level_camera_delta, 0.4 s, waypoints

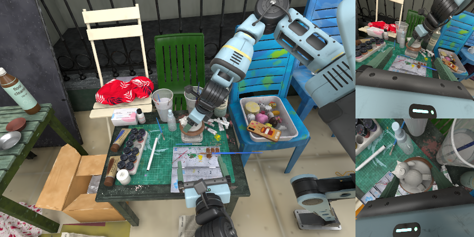R 9 613 534, -36 90 23, 52 -1 85, 84. L 25 525 290, -9 20 97, 100 0 9, 110. Camera 705, -6 74 67, 100 8 0

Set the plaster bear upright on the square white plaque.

R500503501500500500490 L500500500500500500500
